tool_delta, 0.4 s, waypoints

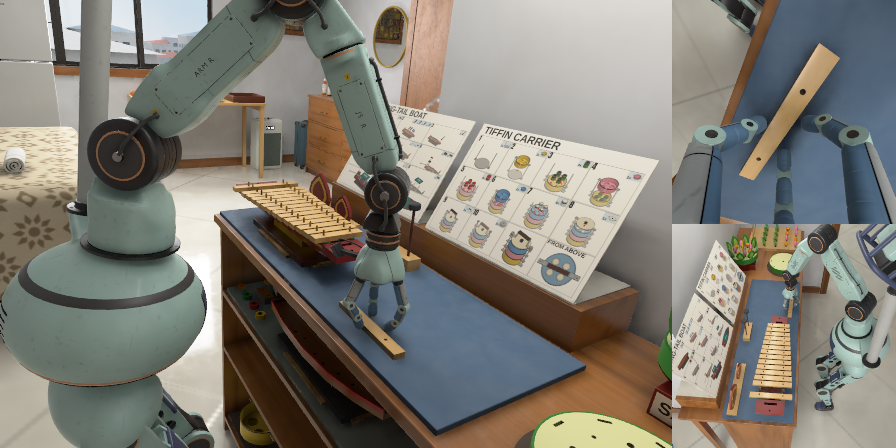R 104 465 775, 0 100 0, 88 0 48, 46, tips 0 -31 147, 27 15 147, -26 16 147. Base. Camera 501, 2 34 94, 100 -7 0

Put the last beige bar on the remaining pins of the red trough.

R500500508500500500501t500499500i501500500m499500500
